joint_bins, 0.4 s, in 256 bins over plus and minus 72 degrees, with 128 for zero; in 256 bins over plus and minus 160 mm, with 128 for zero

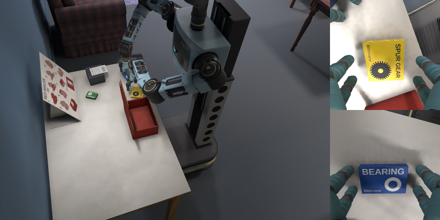R joints 34 78 -78 117 58 -59 -57, 313 -332 654, 0 0 -100, -24 97 0, 93, tips 19 -54 131, 19 54 131, -19 54 131, -19 -54 131. L joints 57 -17 -100 71 60 -81 66, 290 -171 685, 0 0 -100, -89 46 0, 93, tips 18 54 131, 19 -55 131, -19 -55 131, -19 55 131. Torso joints 624. Base. Camera 539 873 1839, -24 -57 -79, -94 33 5

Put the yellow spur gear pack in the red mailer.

128 128 128 128 128 128 128 212 128 128 128 128 128 128 128 128 128 128 128 128 128 126 122 121 131 135 129 210 128 128 128 128 128 128 128 128 128 128 128 128 127 128 128 128
